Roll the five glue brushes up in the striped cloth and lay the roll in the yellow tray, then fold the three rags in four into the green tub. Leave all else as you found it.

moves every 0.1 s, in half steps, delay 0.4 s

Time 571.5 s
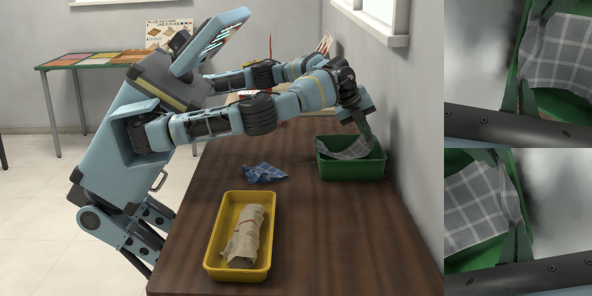C521 R609632597546589503588455486002e519594554 L612631622545588487411546506006e535596684

R501502498500500498500 L502500501500500498500
hold
hold
hold
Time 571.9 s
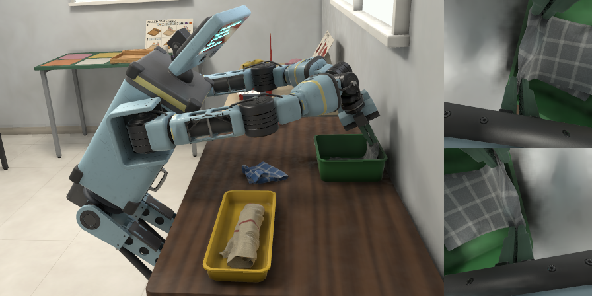C521 R612636596547588502588454486002e520596556 L615635621546588487412547506006e534597682

R492504500501500504500 L493504504501500504500
R482508500499500506500 L482508504501498506500
R472512503500498508500 L471512507502498508500
R464514502500498510500 L463514507500500510500
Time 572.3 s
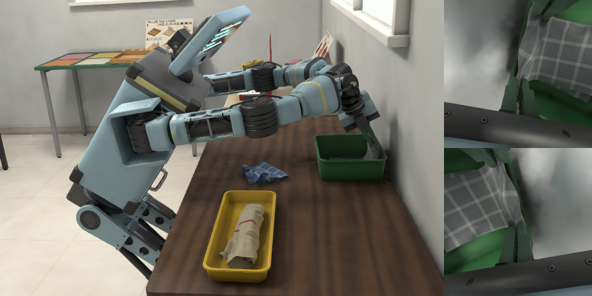C521 R612636596548588502587453486002e520596556 L615635621546588487412547506006e535597682

R460518503501496512500 L461518507501500514500
R462522503501496514500 L463522507503498514500
R466526502500496516500 L465526506504498516500
R467528502500496516500 L465530506502498518500
